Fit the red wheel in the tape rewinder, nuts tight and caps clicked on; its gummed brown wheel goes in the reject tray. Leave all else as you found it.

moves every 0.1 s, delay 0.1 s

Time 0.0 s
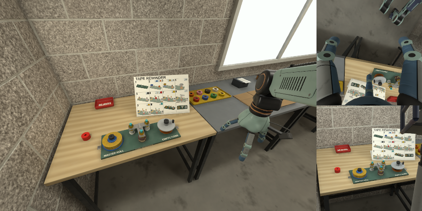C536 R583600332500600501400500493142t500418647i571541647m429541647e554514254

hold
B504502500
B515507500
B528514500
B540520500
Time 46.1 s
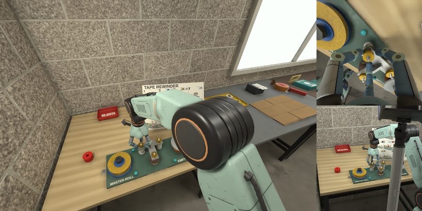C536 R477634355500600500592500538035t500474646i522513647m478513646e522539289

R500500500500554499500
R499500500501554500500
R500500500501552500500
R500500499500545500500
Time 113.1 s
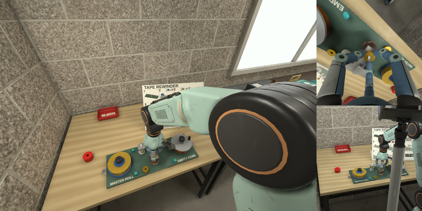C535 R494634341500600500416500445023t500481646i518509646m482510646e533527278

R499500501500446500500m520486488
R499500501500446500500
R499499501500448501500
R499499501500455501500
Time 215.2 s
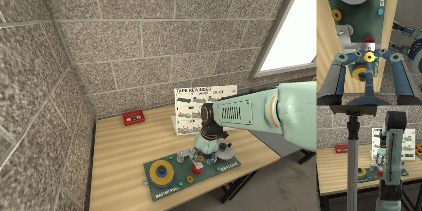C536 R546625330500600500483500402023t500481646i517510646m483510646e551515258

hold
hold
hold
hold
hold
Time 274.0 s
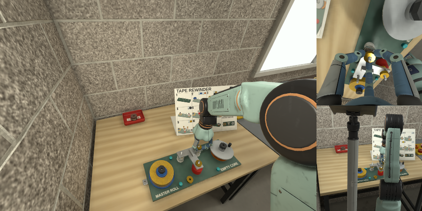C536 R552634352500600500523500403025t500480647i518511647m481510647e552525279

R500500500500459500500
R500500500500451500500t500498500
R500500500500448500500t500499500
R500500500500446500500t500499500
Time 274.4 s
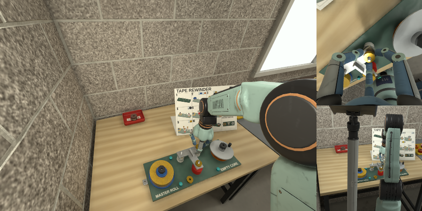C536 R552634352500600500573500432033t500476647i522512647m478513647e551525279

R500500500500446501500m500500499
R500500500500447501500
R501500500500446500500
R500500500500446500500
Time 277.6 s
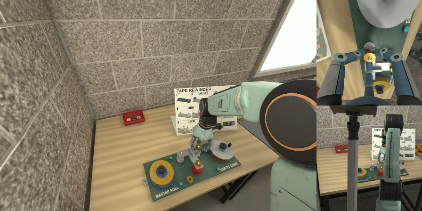C536 R552634352500600500474500403027t500479647i519511647m481511647e552525279

R500500500500519500500t500503500i499500499m499500500
R500500500500529500500t500505498i490496496m507495497
R500500500500540499500t500510495i483492492m515491493
R500500499500549499500t500515492i477489488m520488489
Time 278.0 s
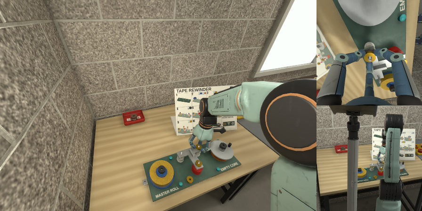C536 R552634352500600500443500418025t500481647i519510647m481511647e552525279

R500500500500553500500
R500500500500554500500i479490489
R499500500500553500500m518490490
R499500501500553500500
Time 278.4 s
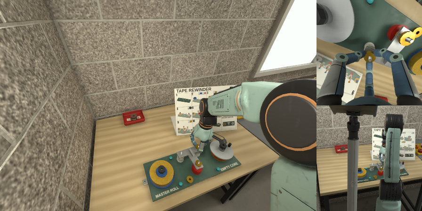C536 R552634351500600500401500483023t500482646i518509647m482510646e552525279

R500500501500553499500
R500500501500554499500
R499500501500554500500
R500500501501554500500
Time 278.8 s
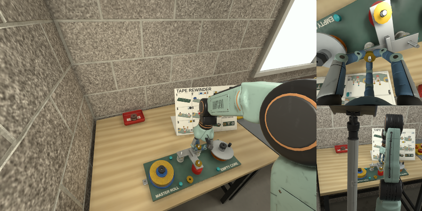C535 R552634351500600500420500560023t500481646i518509647m483510646e552525280

R500500501501554499500
R500500502500553499500
R500500502500553500500
R500500502500553500500
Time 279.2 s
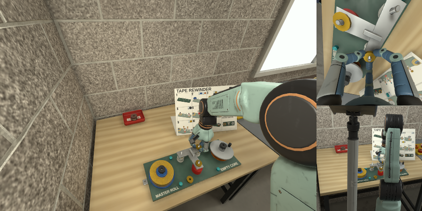C535 R552634351500600500488500599023t500481646i518509646m483510646e551525279

R501500501501553500500i479492490
R501500501501554499500
R501500501500554499500
R501500502500553500500
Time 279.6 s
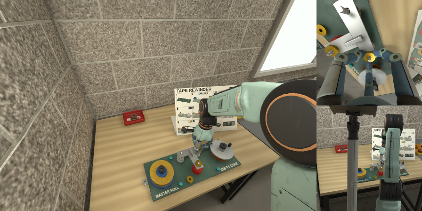C535 R552634351500600500564500576023t500481646i518509647m482510646e552525279

R501500501500553500500
R501500501500553499500
R501500501500553499500
R501500501500553500500
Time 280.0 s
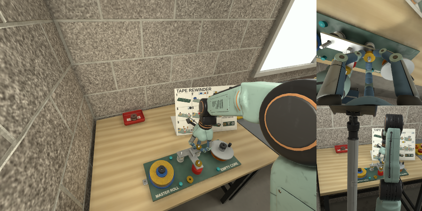C536 R552635352500600500600500506023t500481646i517509646m482509646e552525280

R501500500500554500500
R501500500500553499500
R501500500500553499500
R501500500500552499500m519492490
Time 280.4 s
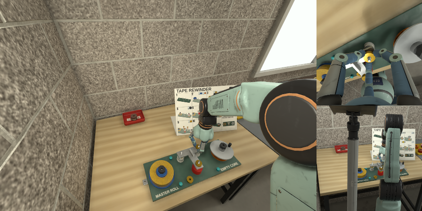C536 R552635352500600500573500432023t500481646i517509647m482509646e552525279

R501500500500544500500
R500500500500534500500
R500500500500520500500t500512494i483492491m517493492
Rt500510495i486494493m514495494
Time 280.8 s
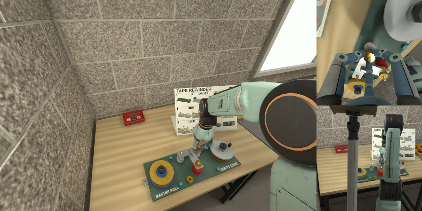C536 R552635352500600500520500402023t500482646i517510647m482510646e552525280

hold
hold
R501500500500497500500t500505498i492497497m507497497
R501500499500493500500t500500501i499500500m500499500
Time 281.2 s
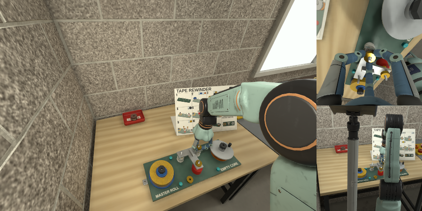C536 R552635352500600500521500402024t500481646i517510647m481511646e552525280

R500500499500483500500t500498500i502501500m499501500
R500500500500472500500t500496500i504502500m497503500
R500500500500460500500t500497499
R500500500500451500500
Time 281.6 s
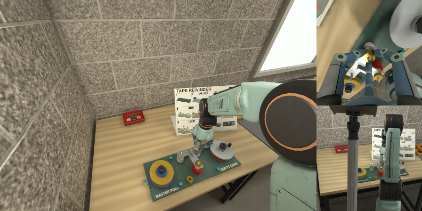C536 R552635352500600500558500419031t500477646i520512647m478512646e551525279

R500500500500447501500t500499500i502501500m500501500
R500500500500446501500t500498500
R500500500500446500500
R500500500500446500500
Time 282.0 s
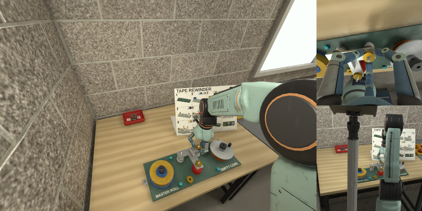C536 R552635352500600500597500476034t500476646i522513647m478513646e552525279

R500500500500446500500
R500500500500446501500
R500500500500447501500
R500500500500447500500
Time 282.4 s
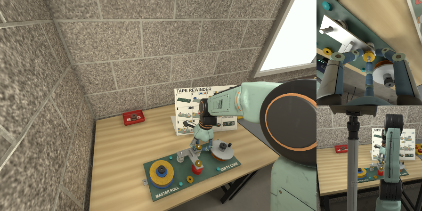C536 R552635352500600500584500555035t500475646i522513647m478513646e552525279

R500500500500446500500
R500500500500446500500
R500500500500446500500
R500500500499446500500
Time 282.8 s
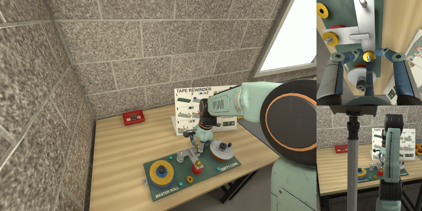C536 R552635352500600500517500599035t500475646i522513647m478513646e552525279

R500500500499446500500
R500500501500447500500
R500500500500447501500
R500500500500446501500
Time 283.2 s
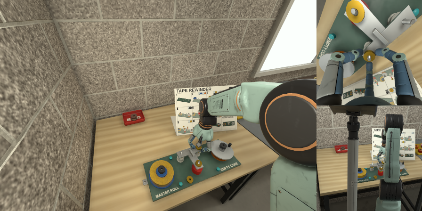C536 R552635352500600500439500580035t500475646i522513647m478513646e551525279

R500500500500446500500
R500500500500446500500
R500500500500446500500
R500500500500446500500
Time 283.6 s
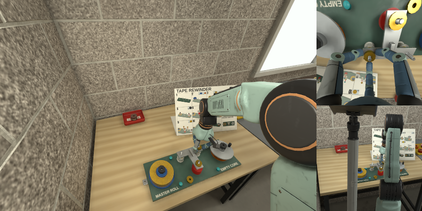C536 R552635352500600500400500510035t500475646i522513647m478513646e552525279

R500500500500446500500
R500500500500446500500
R500500500500447500500
R500500500500448500500
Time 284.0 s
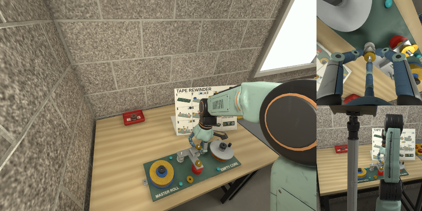C536 R552635352500600500432500427035t500475646i522513647m478513646e551525279

R500500500500455500500
R500500500500466500500
R500500500500481500500
hold
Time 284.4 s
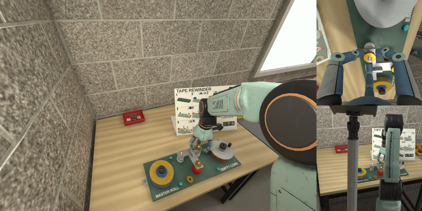C536 R552635352500600500476500403035t500475646i522513647m478513646e551525279

hold
Rt500504500i495497499m504497500
R500500500500502500500
R500500500500505500500i495497500m504497500
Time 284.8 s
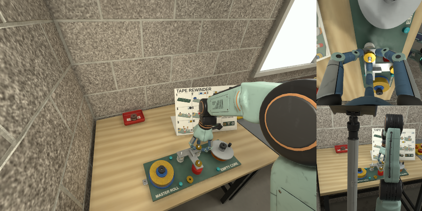C536 R552635352500600500478500403031t500477646i520512647m480512647e551525279

R500500500500510500500t500504500i499499500m500499500
R500500500500520500500t500504501i501500500
R500500500500529500500
R500500500500540500500t500503498i491496497m508495497
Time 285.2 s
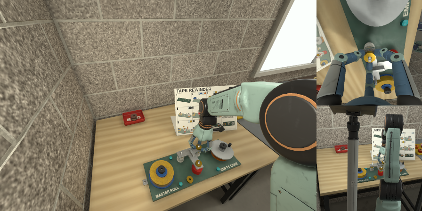C536 R552635352500600500450500413027t500480647i520511647m480512647e551525279

R500500499500549500500t500509495i483492493m516491493
R500500499500553500500t500514492i477489488m520489489
R500500500500554500500i478491489
R499500501500553500500
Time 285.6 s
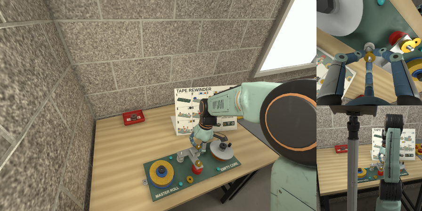C536 R552635351500600500407500464023t500481646i519508646m482510646e552525279

R499499501500553500500i478493489
R499499501500553499500i478494489m518490490
R499500501500553499500
R500500501500553500500
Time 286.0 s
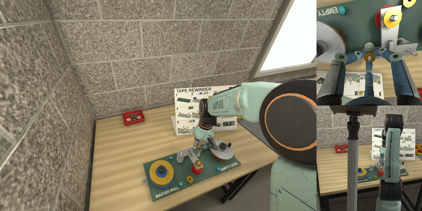C535 R552635351500600500414500551023t500481646i519507646m482510646e551525280

R500499502501553500500
R500499502501554499500
R500499502500553499500
R500499502500553500500i478495489
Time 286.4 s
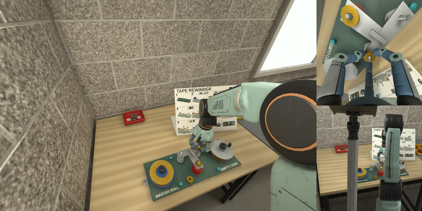C535 R552635351500600500468500595023t500481646i519508646m482509646e552525279

R500499502501553500500
R501499502501553500500
R501499502500553500500
R501499502500553499500
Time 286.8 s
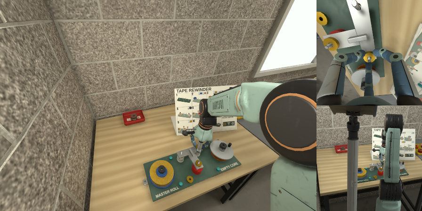C535 R552635351500600500556500583023t500481646i518508646m482509646e552525280

R501499501500553499500
R502499501501554499500
R502499501501553500500i478495490m519492490
R501499501500553500500
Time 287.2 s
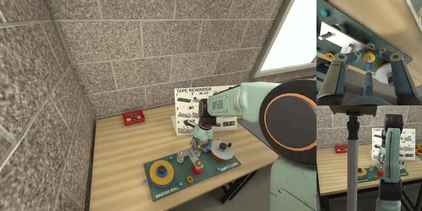C536 R552635352500600500599500517023t500481646i518508646m481509646e552525279

R502499501500554500500
R502499500500554499500
R501499500500553499500
R501500500500553499500m521493490
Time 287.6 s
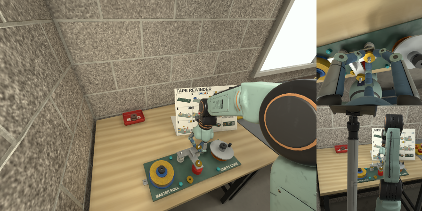C536 R552635352500600500585500448023t500481646i517509646m481509646e552525280

R501499499500551500500
R501499499500544500500
R501500499500535500500
R500499499500520499500
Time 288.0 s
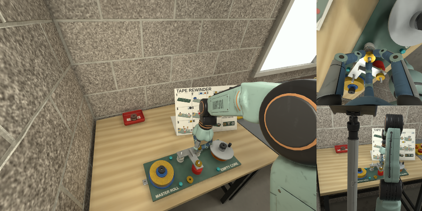C536 R552635352500600500526500403023t500482646i517509646m481510646e552525280

hold
R500500499500500500500
hold
hold
R500499499500497500500t500510496i484495493m516494493
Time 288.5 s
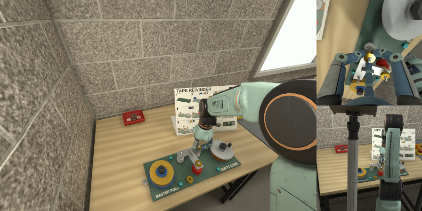C536 R552635352500600500520500402023t500482646i517509646m481510646e551525280

R500499499500493500500t500503499i494498498m506498498
R500500499500484500500t500499500i501500500m499501500
R500500499500473500500t500497500i503501500m498502500
R500500500500461500500t500497500i503502500m498503500
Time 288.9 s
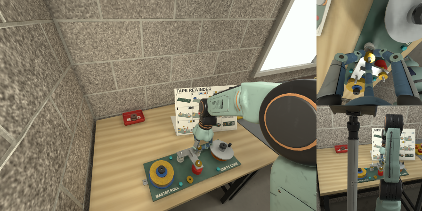C536 R552635352500600500532500405026t500480646i518510647m480509647e551525280

R500500500500453501500
R500500500500451501500i502502500m499501500
R500500500500449500500t500498500
R500500500500448500500i501501500
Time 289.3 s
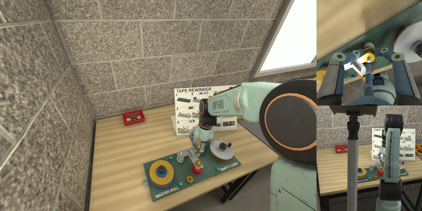C536 R552635352500600500588500453032t500477646i521512647m478512647e551525279

R500500500500449500500
R500500500500450500500t500499500m500501500
R500500500500450500500
R500500500500450501500
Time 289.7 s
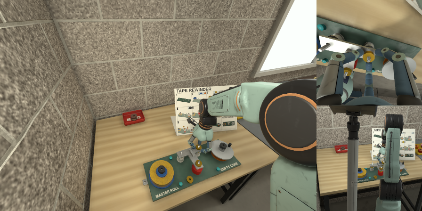C536 R552635352500600500596500528034t500475646i522512647m478512647e551525279

R500500500499449501500
R500500500500449500500
R500500500500449500500
R500499500500449500500
